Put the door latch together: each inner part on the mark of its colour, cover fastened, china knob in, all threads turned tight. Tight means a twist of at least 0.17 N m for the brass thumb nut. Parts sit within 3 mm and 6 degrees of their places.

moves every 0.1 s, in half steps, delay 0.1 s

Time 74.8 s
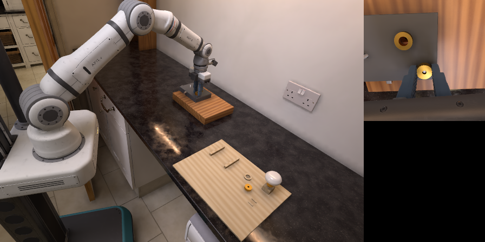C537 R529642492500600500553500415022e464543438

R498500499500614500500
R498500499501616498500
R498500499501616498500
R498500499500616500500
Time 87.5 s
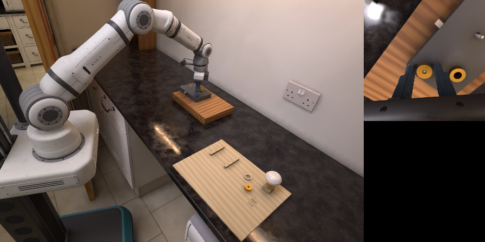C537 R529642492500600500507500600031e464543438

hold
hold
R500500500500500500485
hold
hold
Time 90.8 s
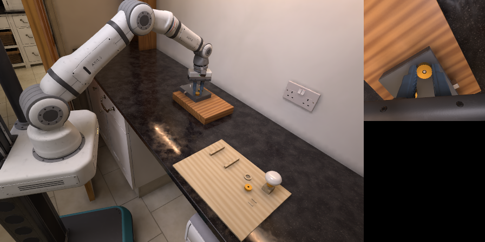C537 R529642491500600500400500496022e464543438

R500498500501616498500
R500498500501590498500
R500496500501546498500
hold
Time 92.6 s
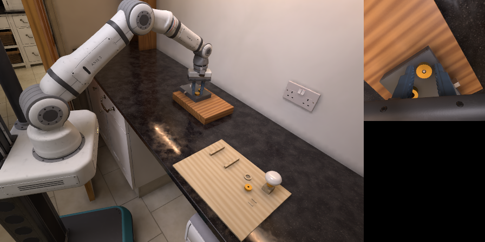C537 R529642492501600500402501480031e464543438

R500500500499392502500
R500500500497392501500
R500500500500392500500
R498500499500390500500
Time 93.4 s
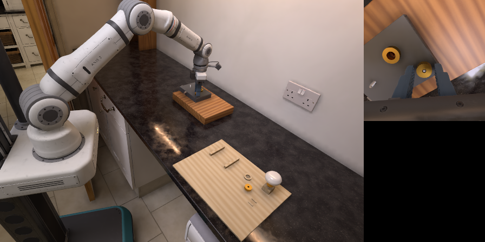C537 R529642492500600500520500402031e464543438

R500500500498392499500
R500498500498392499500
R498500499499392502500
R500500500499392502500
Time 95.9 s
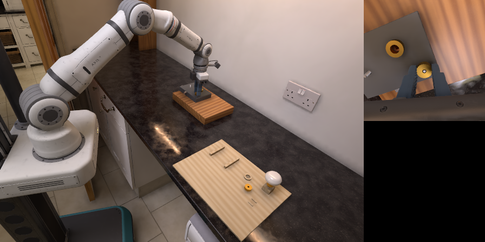C537 R529642492500600500524500403022e464543438

R500498500500606500500
R500498500500606500500
R500498500501606498500
R500498500501606498500
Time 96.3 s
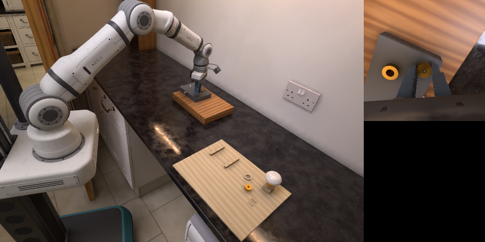C537 R529642492500600500450500413023e464544438

R498498499500584500500
R498498499500544500500
hold
hold
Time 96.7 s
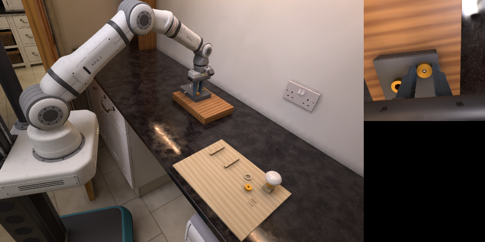C537 R529642492500600500416500445024e464543438

R498500499500546500500
R498500499500584500500
R498500499500568500500
hold
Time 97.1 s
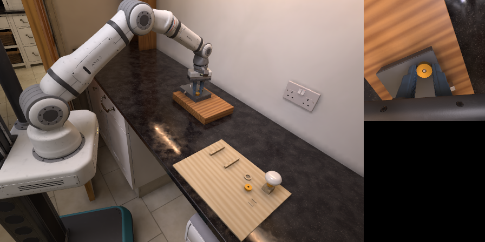C537 R529642492500600500402500479023e464543438

hold
R498498499500502500500
hold
hold
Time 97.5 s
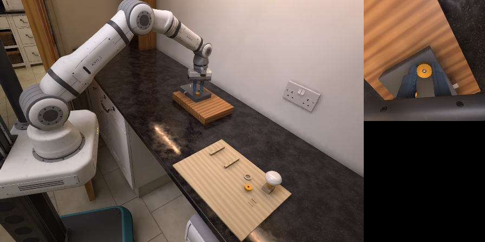C537 R529642492501600500401501484023e464543438

R498498499500500500511
hold
hold
R500500500
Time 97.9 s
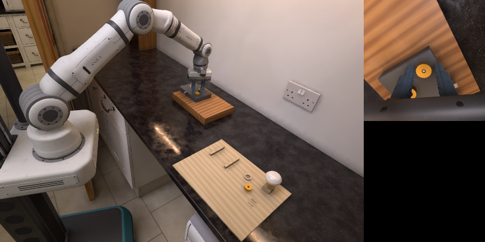C537 R529642492501600500401501484034e464543438

hold
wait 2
R500474500
R503450495500498500500
R508436475502492496500
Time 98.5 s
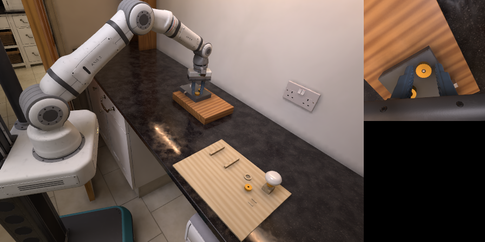C537 R529640492501600500401500484034e464543438

R516442452503482493500
R527460424505466485500
R534480405506450478507
R536488395506442474500
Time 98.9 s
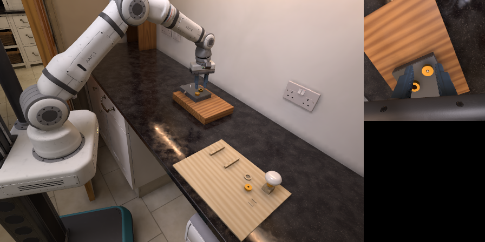C537 R533629482506600503405507471034e460533430

R537488394502442472500
R537490394497442474500
R535494395493444477500
R535496395487444481500
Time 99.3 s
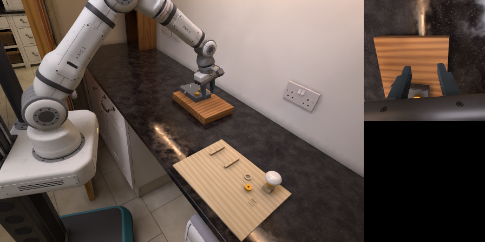C537 R540627460523597510428524435041e457522416

R534496392484446483500
R534496392480446486500
R534498390478448490500
R534498390476448491500
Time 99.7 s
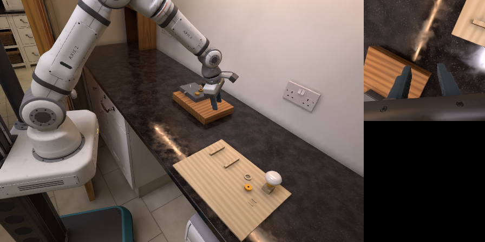C537 R547626437530595511462523410041e456519405

R532500391475448492500
R532500391476448495500
R532502391476448500500
R532504391476446504500
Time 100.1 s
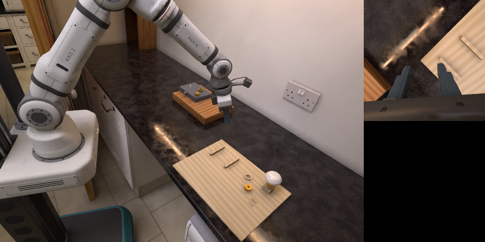C537 R554626414532595507499508400041e459519396

R530504390479446508500
R527506391481444513500
R527506391481442517500
R526508393483442523500
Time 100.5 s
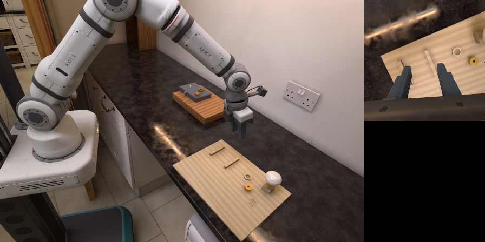C537 R560627391524597504538494408041e465523387

R526512395488444525500
R522528402492448523500
R519548414493456519500
R513570440496472514500
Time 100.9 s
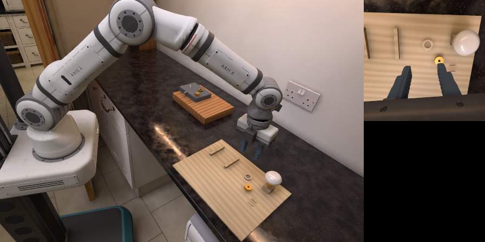C537 R565630369507600501572496431041e476534377

R510580465498486508500
R506572483499494502500
R502552492
R499526497
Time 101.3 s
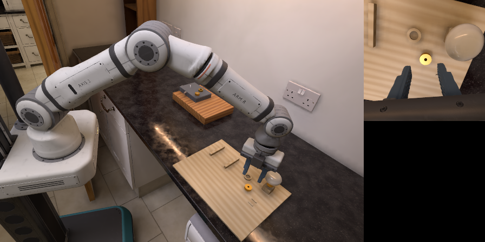C537 R567645360500600500581501442041e485546372

R498508499
hold
hold
R500514500
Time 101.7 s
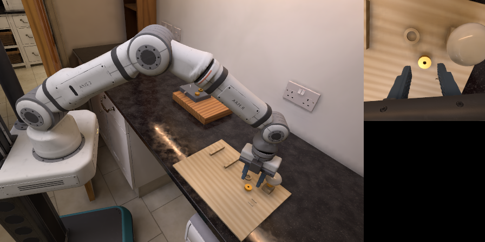C537 R567649359500600500581500442041e485547372

R501528498
R501534498
R500528500
R498524499
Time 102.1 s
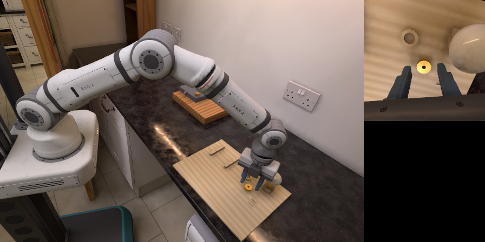C537 R567654359500600500581500442041e487549372

R498520499
R500512500
hold
hold
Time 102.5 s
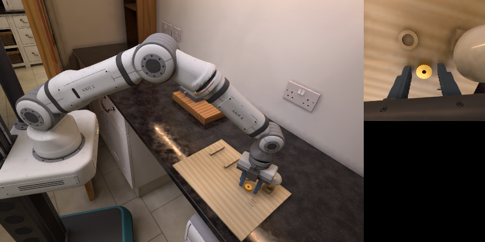C537 R567658359500600500581500442041e488551372

R500500500500500500460
hold
hold
R498498499
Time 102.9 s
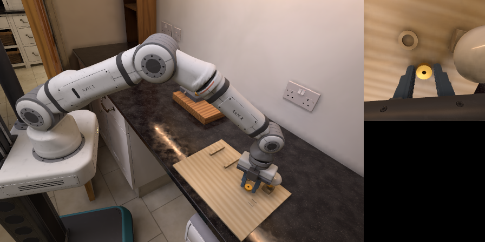C537 R567658359500600500581500442025e488552372

hold
hold
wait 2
R499472502
R498444504
